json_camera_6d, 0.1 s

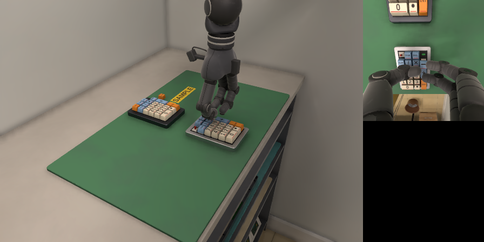R 89 -21 772, 1 84 55, 58 -45 68, 5, tips 0 -16 159, 15 14 161, -15 7 158. Base. Camera 458, -1 -83 -55
{"arm": {"position": [0.089, -0.021, 0.772], "rotation": [-0.814, -0.313, 0.489, 0.581, -0.450, 0.679], "gripper": 0.005, "thumb": [0.000, -0.016, 0.159], "index": [0.015, 0.014, 0.161], "middle": [-0.015, 0.007, 0.158]}, "base": [0.000, 0.000, 0.000]}

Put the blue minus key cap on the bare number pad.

{"arm": {"position": [0.090, -0.018, 0.775], "rotation": [-0.834, -0.297, 0.466, 0.552, -0.459, 0.696], "gripper": 0.000, "thumb": [0.000, -0.011, 0.156], "index": [0.015, 0.007, 0.156], "middle": [-0.015, 0.007, 0.158]}, "base": [0.000, 0.000, 0.000]}
